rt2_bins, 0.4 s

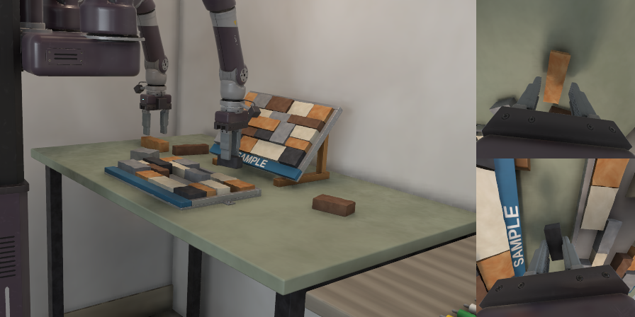R 472 -6 68, 0 0 -100, -92 -38 0, 28. L 436 422 63, 0 0 -100, 99 12 0, 55. Base. Camera -369 -1373 413, 52 82 -22, 85 -53 5

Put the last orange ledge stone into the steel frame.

0 50 120 151 129 128 97 209 128 128 128 128 128 128 105 128 128 128
